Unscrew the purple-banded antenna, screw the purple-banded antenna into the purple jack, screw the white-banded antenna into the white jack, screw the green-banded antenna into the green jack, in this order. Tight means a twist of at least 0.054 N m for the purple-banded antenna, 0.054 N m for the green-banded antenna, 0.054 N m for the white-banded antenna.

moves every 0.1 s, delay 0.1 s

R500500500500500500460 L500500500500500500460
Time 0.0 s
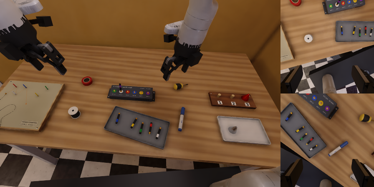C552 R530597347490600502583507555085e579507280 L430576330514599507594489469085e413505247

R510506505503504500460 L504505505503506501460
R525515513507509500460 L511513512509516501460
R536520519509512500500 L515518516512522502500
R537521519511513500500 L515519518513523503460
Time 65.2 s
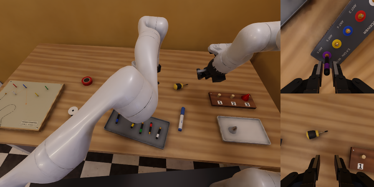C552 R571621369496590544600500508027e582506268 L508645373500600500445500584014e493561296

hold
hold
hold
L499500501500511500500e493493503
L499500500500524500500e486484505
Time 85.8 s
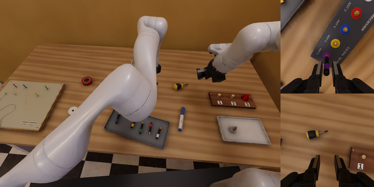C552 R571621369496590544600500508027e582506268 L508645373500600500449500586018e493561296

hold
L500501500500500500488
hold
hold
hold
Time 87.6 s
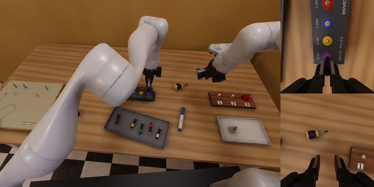C552 R571621369496589544600500508027e582506268 L508645373500600500513500599008e481550301

L499500501500535499500e474489515
L499500501500535499500e474491516
L499500501500536500500e474494517
L499500501500536500500e473497518
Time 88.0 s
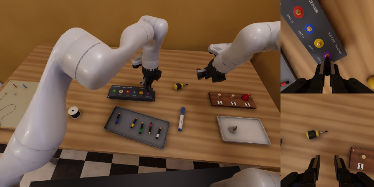C552 R571621369496589544600500508027e582506268 L508645373499600500563500578008e470545307

L499500501499534499500e475499518
L499500501499530499500e482500513
L499500501500528499500
L500500501500527500500
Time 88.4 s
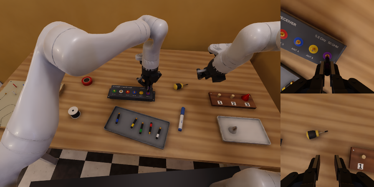C552 R571621369496589544600500508027e582506268 L508645373500600500594500535008e461545314

L500500501500527500500
L499500501500527499500
L499500501500527500500
L500500501500527500500
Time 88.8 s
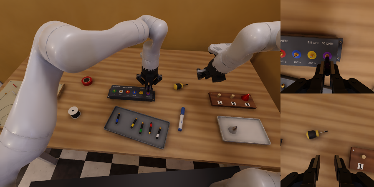C552 R571621369496589544600500508027e582506268 L508645373500600500600500493008e458545316

L500500501500526500500
L500499501500527500500
L499499501500527500500
L499499501500527500500
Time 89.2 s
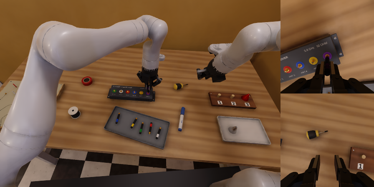C552 R571621369496590544600500508027e582506268 L508645373500600500588500452008e456545318

L500499501500527500500
L500499501500527500500
L500499501500526500500
L500499501500526500500
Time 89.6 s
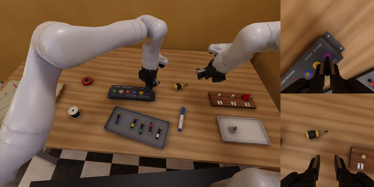C552 R571621369496590544600500508027e582506268 L508645373500600500556500417008e453546320

L500499501500527500500
L500499501500527500500
L500499501500527500500
L500499501500527500500
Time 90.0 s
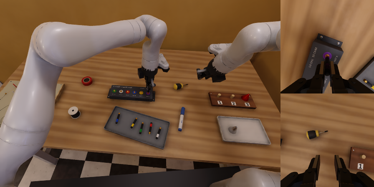C552 R571621369496590544600500508027e582506268 L508645373500600500522500403008e451547321

L500499501500527500500
L500499501500527500500
L500499501500527500500
L500500501500527500500
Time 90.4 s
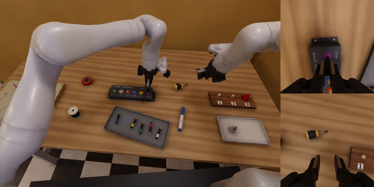C552 R571621369496590544600500508027e582506268 L508645373500600500480500402008e449548323

L500500501500527500500
L500499501500527500500
L500499501500527500500
L500500501500527500500e493506507
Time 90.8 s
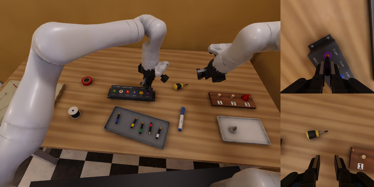C552 R571621369496590544600500508027e582506268 L508645373500600500437500423008e447550326

L500500501500529500500e489511512
L500500500500531500500e487515516
L500500501500530500509e487517516
L500499501500520500500e492512510
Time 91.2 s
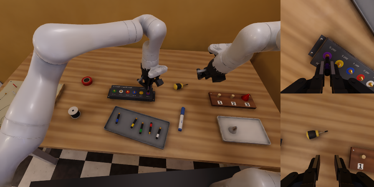C552 R571621369496589544600500508027e582506268 L508645373500600500411500454008e443554330

Le497505504
hold
hold
hold
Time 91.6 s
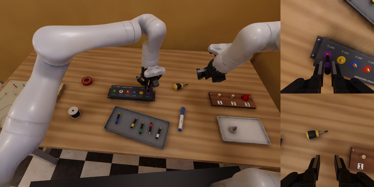C552 R571621369496590544600500508027e582506268 L508645374500600500405500470018e441557333

L500502498500498500500
L500501499500487500500e505493494
L500500500500475500500e511485487
L501499499500469500500e515483483
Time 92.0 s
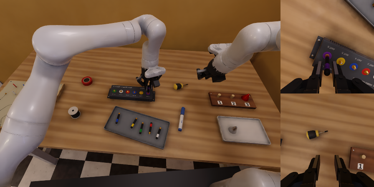C552 R571621369496590544600500508027e582506268 L508645373500600500408500462018e442556332

L500500499500467500500e516484482
L499499500500466500500e517485482
L499499500500466500500e519487481
L501500500500466500500e520489481
